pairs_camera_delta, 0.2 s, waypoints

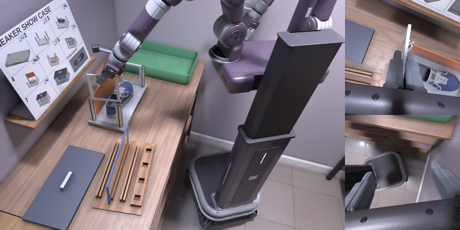R 350 -411 1432, -48 69 54, -13 -66 74, 94. L -287 -141 1076, -63 51 59, 6 -72 69, 7. Base. Camera 993, 7 -70 -71

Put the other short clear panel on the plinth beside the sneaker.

R: position x=+0 y=+0 z=+0 | L: position x=-11 y=-10 z=+15 rotation rx=-0.3 ry=+5.8 rz=+6.3 grip=-7 | base forward=+0 left=+0 turn_left=+0.0
